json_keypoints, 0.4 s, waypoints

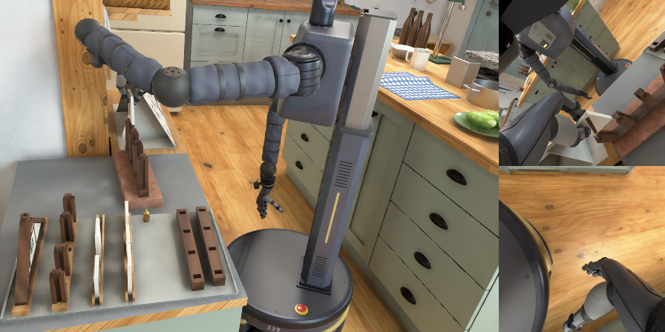R 122 -310 288, -65 17 -74, 69 -29 -67, 96, tips 15 -12 123, 21 106 124, 4 106 125, -13 107 122, -28 104 102. L 546 214 935, 11 -20 -97, 88 48 0, 4, tips 16 -36 125, 24 -55 125, 7 -53 125, -11 -43 56, -22 -42 51. Base. Camera -10 1325 1413, 14 -87 -48, -97 -22 12
{"right": {"points": [199.4, -329.5, 377.3, 81.7, -292.8, 326.8, 161.4, -326.5, 249.6], "thumb": [14.9, -12.0, 123.1], "index": [21.1, 105.7, 124.2], "middle": [4.0, 106.3, 125.3], "ring": [-12.5, 106.7, 121.6], "little": [-28.2, 104.4, 102.2]}, "left": {"points": [532.0, 237.7, 1051.6, 555.8, 219.5, 934.8, 535.2, 208.3, 934.7], "thumb": [15.8, -35.5, 124.8], "index": [23.6, -55.1, 125.3], "middle": [6.9, -53.0, 125.3], "ring": [-10.6, -43.1, 55.7], "little": [-22.1, -41.7, 51.3]}, "base": [0.0, 0.0, 0.000]}

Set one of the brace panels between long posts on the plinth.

{"right": {"points": [199.1, -329.2, 377.3, 81.3, -292.6, 326.8, 161.1, -326.3, 249.6]}, "left": {"points": [532.1, 238.1, 1051.8, 553.7, 218.6, 934.9, 536.0, 209.5, 934.9], "thumb": [15.7, -47.6, 120.8], "index": [22.8, -50.6, 123.6], "middle": [5.9, -46.0, 121.6], "ring": [-10.8, -43.3, 55.3], "little": [-21.4, -40.8, 52.1]}}
